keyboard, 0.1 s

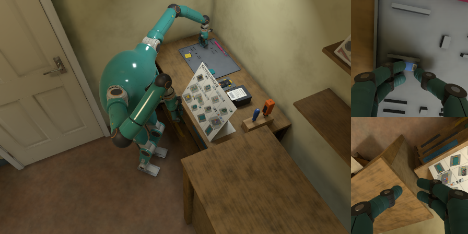R -17 1039 741, 25 97 -7, 13 4 99, 22, tips 0 -20 145, 12 19 146, -12 19 147. L 184 1435 1734, 0 100 -1, 51 -1 -86, 12, tips 0 15 146, 12 -14 147, -12 -13 146. Base. Camera 2275, -2 82 58, 100 3 0

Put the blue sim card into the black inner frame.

L> x12 thumb 0 -1 0 index 0 2 0 middle 0 1 0
